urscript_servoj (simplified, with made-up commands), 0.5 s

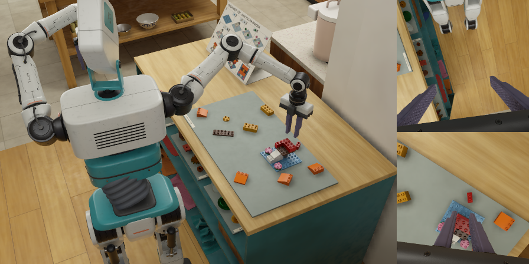R joints 114 52 92 86 73 71 -74, 23 -710 914, 0 1 -100, -87 -49 0, 29. L joints 128 6 -100 72 -53 97 -116, 440 -6 1171, 0 0 -100, 0 100 0, 128. Torso joints 370. Base. Camera -1179 69 2165, 71 -22 -67, -32 -95 -3
right: servoj([1.9918, 0.9030, 1.6003, 1.5075, 1.2710, 1.2376, -1.2972])
right: rq_move(196)
left: servoj([2.2279, 0.1063, -1.7451, 1.2493, -0.9221, 1.6925, -2.0170])
left: rq_move(0)
set_torso([0.370])
set_base([0.000, 0.000, 0.0000])

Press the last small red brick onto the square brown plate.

right: servoj([1.9582, 1.0293, 1.7212, 1.2851, 1.2187, 1.1780, -1.4095])
set_base([0.000, 0.000, 0.0001])
